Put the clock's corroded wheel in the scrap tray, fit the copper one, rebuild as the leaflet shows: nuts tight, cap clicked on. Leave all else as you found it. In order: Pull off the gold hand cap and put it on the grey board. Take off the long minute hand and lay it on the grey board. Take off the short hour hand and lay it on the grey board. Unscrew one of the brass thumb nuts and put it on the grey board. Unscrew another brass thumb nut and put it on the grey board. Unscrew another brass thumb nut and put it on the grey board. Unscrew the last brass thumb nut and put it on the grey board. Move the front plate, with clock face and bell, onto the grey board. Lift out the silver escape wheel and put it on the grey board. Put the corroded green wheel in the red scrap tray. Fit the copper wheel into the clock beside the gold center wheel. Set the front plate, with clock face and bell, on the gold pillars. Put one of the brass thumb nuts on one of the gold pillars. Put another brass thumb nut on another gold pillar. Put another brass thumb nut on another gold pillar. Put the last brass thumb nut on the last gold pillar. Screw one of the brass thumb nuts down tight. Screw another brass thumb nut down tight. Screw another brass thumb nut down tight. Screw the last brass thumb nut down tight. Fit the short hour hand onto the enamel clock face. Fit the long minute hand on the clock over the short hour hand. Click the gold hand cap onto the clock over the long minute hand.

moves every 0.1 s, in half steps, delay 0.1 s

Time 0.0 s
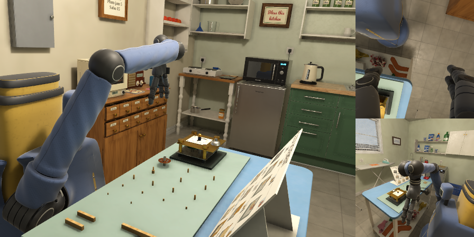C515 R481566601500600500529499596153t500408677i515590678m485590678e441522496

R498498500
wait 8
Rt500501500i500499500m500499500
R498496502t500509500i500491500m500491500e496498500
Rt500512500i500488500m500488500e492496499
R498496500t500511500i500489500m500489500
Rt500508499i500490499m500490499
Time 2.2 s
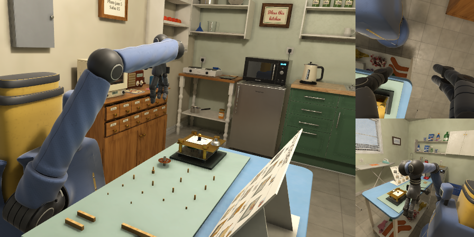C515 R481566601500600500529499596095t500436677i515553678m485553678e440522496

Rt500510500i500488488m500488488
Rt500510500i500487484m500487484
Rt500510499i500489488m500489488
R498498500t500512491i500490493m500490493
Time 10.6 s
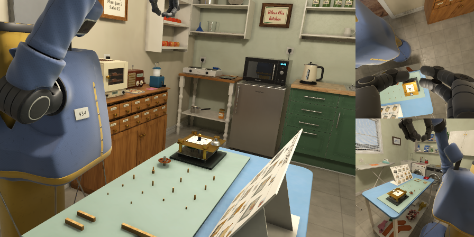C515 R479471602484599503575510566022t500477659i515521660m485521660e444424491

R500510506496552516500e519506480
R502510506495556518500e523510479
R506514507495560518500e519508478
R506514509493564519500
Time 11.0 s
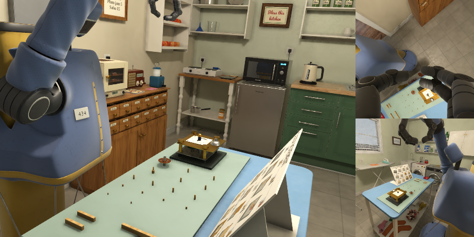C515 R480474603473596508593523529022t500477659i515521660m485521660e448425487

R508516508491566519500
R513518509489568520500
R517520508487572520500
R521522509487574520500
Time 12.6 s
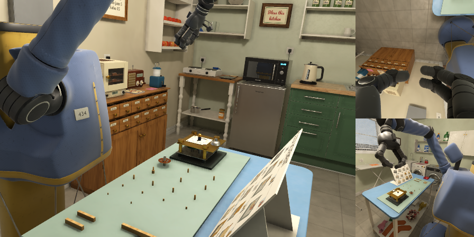C515 R511505601467585541435511425022t500477659i515521660m485521660e465434463

R546560465473578522500e514512475
R545560459474576519500e514512475
R543560453474576519500
R542560447474574518500
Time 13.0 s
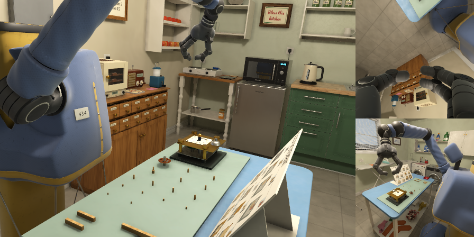C515 R522518592476588542404486474022t500477659i515521660m485521660e469438457

R537560444474572518500
R534558443475570515500
R531558440475568513500e514514482
R528556436475566513500
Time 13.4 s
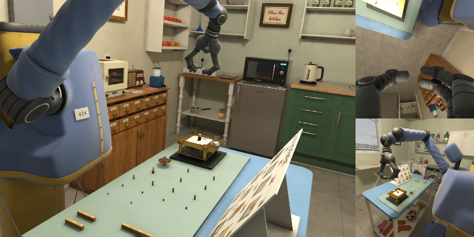C515 R529530581484592537406475523022t500477659i515521660m485521660e471440453

R524552435476562511500
R522550436477560508500
R518546437479558508500e512516484
R514542436479554506500e515516486
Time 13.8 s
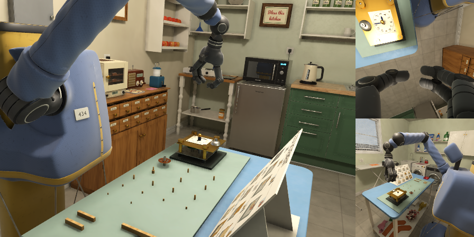C515 R535543564492596527434475571022t500477659i515521660m485521660e475444447

R512538437478550504500e512512491
R509536442480546503500e511510493
R506532445482544503500e511510493
R504528447484540502500e509510494
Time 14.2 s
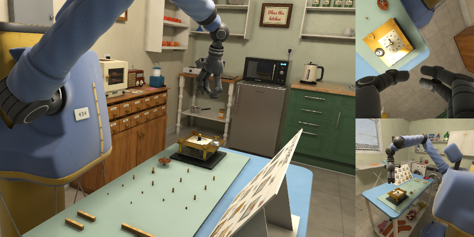C515 R538552550496599516466484593022t500477659i515521660m485521660e477447443

R503524451484536500500e509510495
R503522456485532500500
R502518460487528499500
R501514465487524499500e506506498
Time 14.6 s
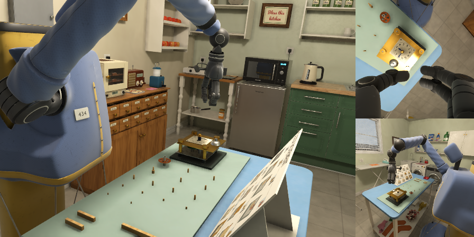C515 R539557539499600507490492599022t500477659i515521660m485521660e478449440

R498510471489522499500e508508500
R498508478492518500500e506508498
R499506482494514500500e504506501
R499504488494510500500e504504501
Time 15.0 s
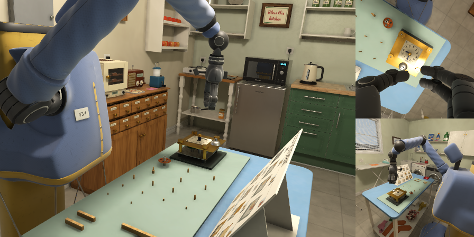C515 R539559533499600502503498600022t500477659i515521660m485521660e479450439

R498502492496506499500
hold
hold
hold
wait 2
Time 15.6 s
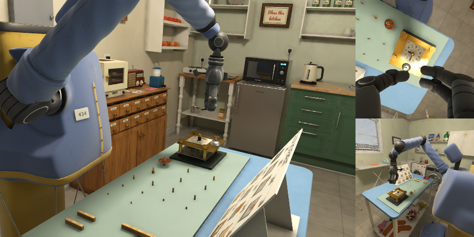C515 R539560531500600500507500600022t500477659i515521660m485521660e479450439

R499498504
hold
R499498504
hold
hold
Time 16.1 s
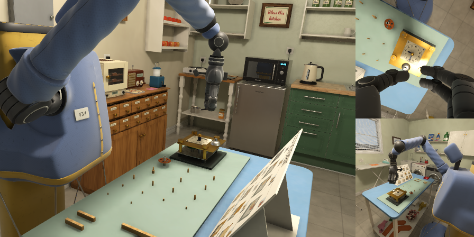C515 R539560531500600500507500600022t500477659i515521660m485521660e479450439

B499501499
B495507491
B487519478
B479531464
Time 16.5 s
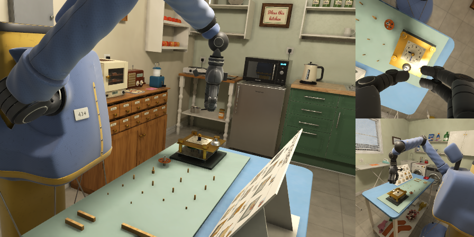C515 R539560530500600500509500600022t500477659i515521660m485521660e478450440

B473539454
B470545447
B468548444
B469546446
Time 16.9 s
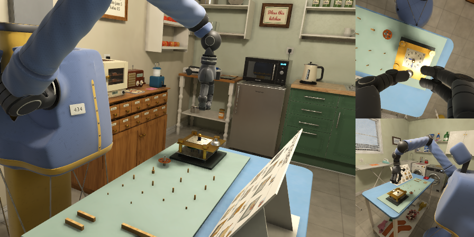C515 R530560530500600500525500597022t500477659i515521660m485521660e455450450

B473540453
B479532463
B486520476
hold
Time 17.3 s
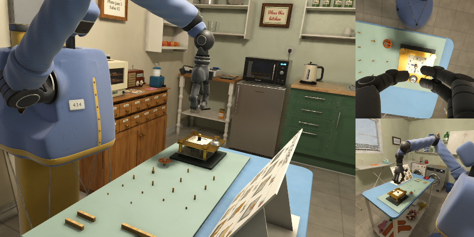C515 R525560529500600500536500593022t500477659i515521660m485521660e441450458

hold
hold
hold
hold
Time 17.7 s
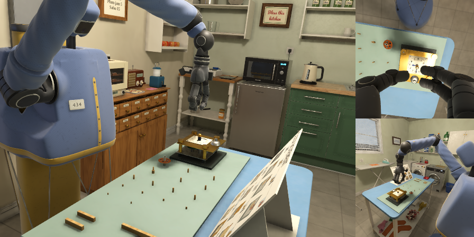C515 R525560528500600500536500593022t500477659i515521660m485521660e441450458

hold
hold
hold
R502510503
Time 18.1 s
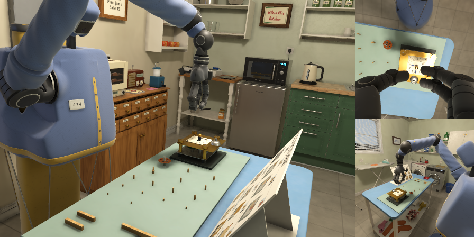C515 R525560529500600500536500593022t500477659i515521660m485521660e441450458

R508526505
R515552505500502500500
R521570503500504500500
R520572502500504500500e540540496
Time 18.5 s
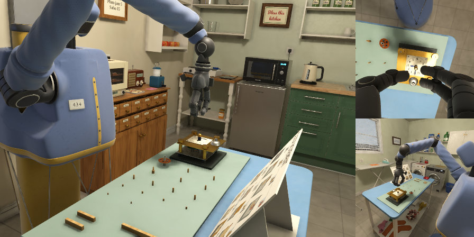C515 R528571529499600500537500593022t500477659i515521660m485521660e447456457

R517562501499504498500
R510542505
R505524504
R504510502
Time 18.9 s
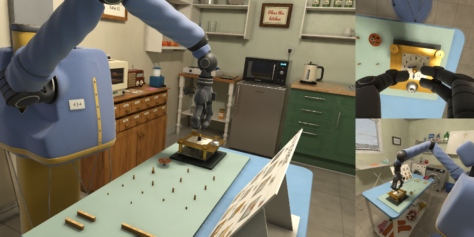C515 R531581529500600500539500592022t500477659i515521660m485521660e452462457

R501502502500502500500
hold
hold
hold
R506508498
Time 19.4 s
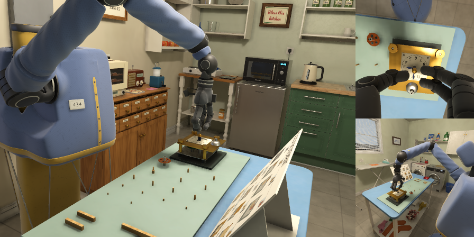C515 R531581529500600500540500592022t500477659i515521660m485521660e453462457

R514518496499502498500
R511524498
R503522501
R498518501
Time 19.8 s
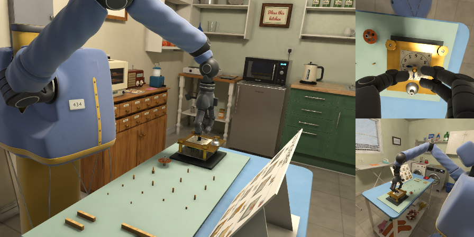C515 R533586528500600500540500591022t500477659i515521660m485521660e455464457

R499512503
hold
hold
Rt500506500i500496500m500496500
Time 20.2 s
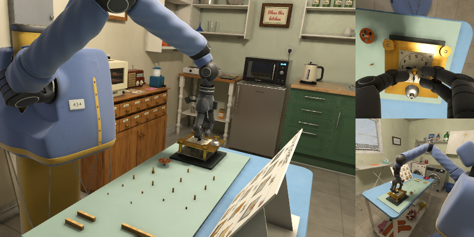C515 R533588528500600500540500591022t500477659i515521660m485521660e456466456

Rt500507500i500495500m500495500
Ri500495500m500495500
Rt500504500i500495500m500495500
Rt500503500i500495500m500495500
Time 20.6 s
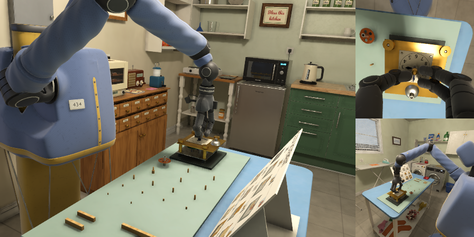C515 R533588528500600500540500591011t500483659i515517660m485517660e456466456

Ri500495500m500495500
Rt500497500i500495500m500495500
Ri500500499m500495500
Rt500500499i500499499m500498500
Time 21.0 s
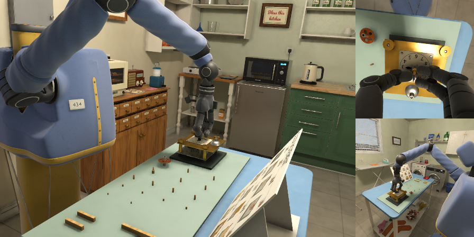C515 R533588528500600500540500591006t500483659i515512661m485511660e456466456

Rt500507497i500495497m500497498
Rt500513493i500490495m500494495
Rt500515491i500487493m500491493
Rt500511494i500490495m500495497
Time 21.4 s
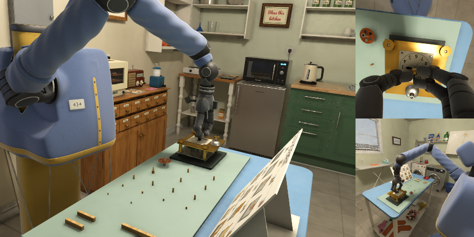C515 R533588528500600500540500591002t500485658i515513660m485506657e456466456

Rt500508496i500491496m500500501
hold
Rt500509495i500489495m500501501
Rt500510494i500488494m500499499
Rt500512492i500486493m500497498
R499498503t500514491i500485492m500496498
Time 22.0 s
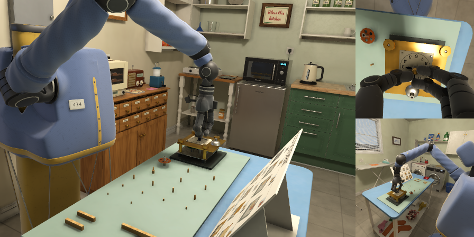C515 R533588528500600500540500591000t500486659i515513661m485503656e456466456

R499494503
R500492504t500515491i500484492m500496499e497496502
R500488504i500483491e497494502
R500486504t500515490e496496500
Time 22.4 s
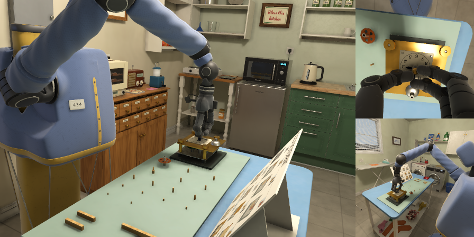C515 R533587528501600500540500591000t500487659i515513662m485500656e455465457

R500486504t500516490i500481490m500496498e497498499
R499490503t500514491i500482490m500497499e500498500
R499490503t500510494i500485492m500500501e499498498
Rt500507495i500487493m500502501e499500498
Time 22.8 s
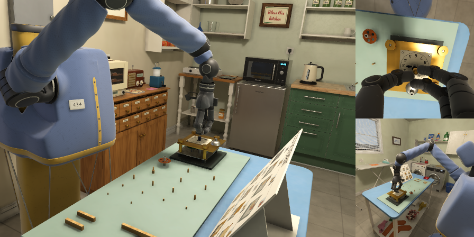C515 R533585528501600500540500591000t500487659i515514662m485500656e454464457

R499496503m500502501
hold
hold
R498496501t500507496i500489494m500501501
R499490498t500505497i500490495m500502501
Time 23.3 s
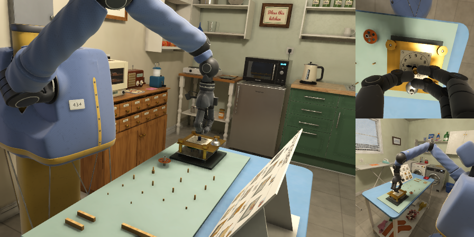C515 R533584528500600500540500591000t500487659i515514662m485502657e454464457

R496486486t500504497
R491486468t500504498i500491496m500503502
R484496437500502500500t500503498e468498454
R480510411i500492496e461504437
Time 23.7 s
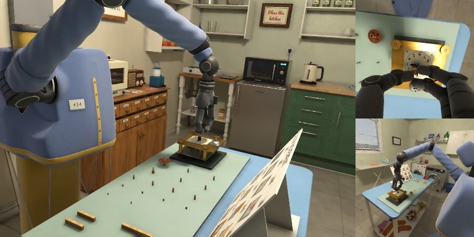C515 R532582524501600500541500591000t500487660i515513662m485504658e452463454

R475520393e456512426
R471530383501502502500i500493496m500501500e453518421
R471532383e453520426
R474536384498504501500e455524429
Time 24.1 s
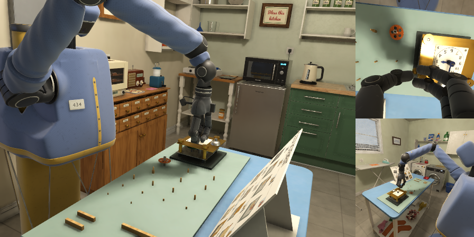C515 R527588498500600501542499591000t500486660i515513662m485505659e439466435

R474538384e455526432
R474540387498502501500e455526436
R473542389e456528438
R473542394497502499500e459530443
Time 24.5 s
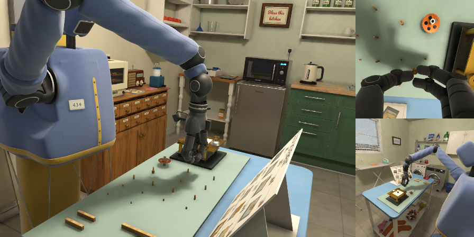C515 R522595476500600501544499590001t500486660i515513662m485506659e431470424

R477540408497504499500e466528453
R482534426i500492496e475526464
R489530448i500493496e484522475
R493526467i500492496e493520481
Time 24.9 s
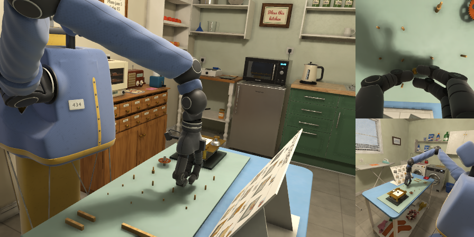C515 R517605455500600501545499589001t500486660i515513662m485506659e423476414

R496520486i500493496e500516488
R499514498e503510493
R499508503
hold
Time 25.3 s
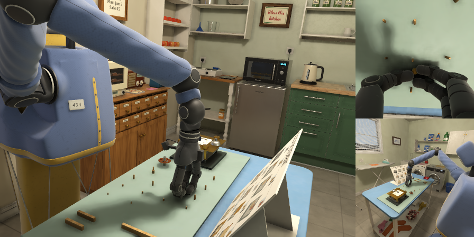C515 R516610450500600500545500589001t500486660i515513662m485506659e422478411

hold
Rt500502499i500496498
Rt500500501i500499500
Rt500498500i500501500m500502500
Rt500497500i500503500m500503500
Rt500495500i500504500m500505500
Rt500492500i500508499m500511500
